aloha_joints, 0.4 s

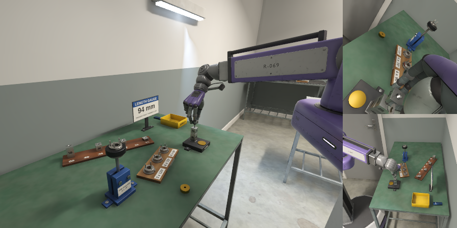R joints 41 80 32 36 -94 -112, 463 -219 126, 2 1 -100, 36 93 2, 19, tips 15 29 122, 24 63 123, 6 63 123, -8 29 64, -17 31 56. Torso joints 709. Base. Camera 392 490 400, 23 -91 -33, -97 -25 1
[0.711, 1.405, 0.032, 0.624, -1.632, -1.950, 0.20, 0.015, 0.029, 0.122, 0.024, 0.063, 0.123, 0.006, 0.063, 0.123, -0.008, 0.029, 0.064, -0.017, 0.031, 0.056, 0.709, 0.000, 0.000, 0.000]

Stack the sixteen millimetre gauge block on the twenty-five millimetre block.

[0.710, 1.362, 0.037, 0.623, -1.597, -1.975, 0.05, 0.017, 0.050, 0.114, 0.022, 0.053, 0.120, 0.006, 0.053, 0.119, -0.009, 0.029, 0.062, -0.016, 0.031, 0.057, 0.709, 0.000, 0.000, 0.000]
